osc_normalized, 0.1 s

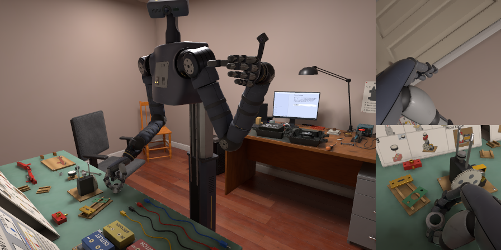R 379 13 886, 24 57 -79, 92 -39 0, 27, tips 15 24 124, 24 66 125, 7 67 125, -9 41 57, -21 40 52. L 236 534 1397, 95 -29 8, -29 -96 -1, 96, tips 15 12 123, 21 -106 124, 4 -106 125, -13 -107 122, -28 -104 102. Base. Camera 637 978 1383, -54 -81 -23, -83 56 -2

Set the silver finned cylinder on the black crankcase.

[0.004, -0.003, 0.056, 0.000, 0.000, -0.007, 0.75, 0.000, 0.000, 0.000, 0.000, 0.000, 0.000, 0.000, 0.000, 0.000, -0.006, 0.005, -0.002, 0.000, 0.000, 0.000, 0.000, 0.000, 0.000, 0.000, 0.000, 0.000, -1.00, 0.000, 0.000, 0.000, 0.000, 0.000, 0.000, 0.000, 0.000, 0.000, 0.000, 0.000, 0.000, 0.000, 0.000, 0.000, 0.000, 0.000, 0.000]
